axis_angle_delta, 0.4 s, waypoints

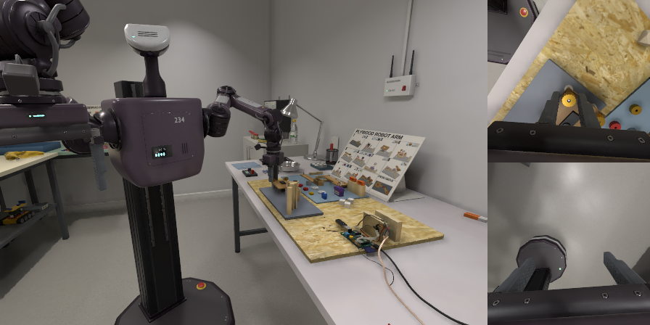R 425 -323 298, 0 0 -100, 0 -100 0, 110. L 145 488 72, 0 0 -100, -8 100 0, 29. Base. Camera 847 -339 410, -72 66 -23, 68 73 -3

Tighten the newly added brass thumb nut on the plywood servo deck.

right position: 0.0 0.0 0.0; rotation: 0.36 -0.93 -0.06 0.1
left position: 0.0 0.0 0.0; rotation: 0.00 0.00 1.00 20.7
base: 0.0 0.0 0.0
